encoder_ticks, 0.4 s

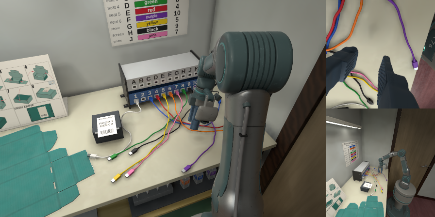R joints 14 19 109 10 65 -99, 462 -69 93, -17 21 -96, -96 17 21, 38. Torso joints 35. Base. Camera -94 175 724, 73 -15 -67, -22 -97 -2
2211,2262,3290,2166,2790,926,38,35,0,0,2048

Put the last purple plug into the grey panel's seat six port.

2151,2168,3433,2117,2724,810,38,35,0,0,2048
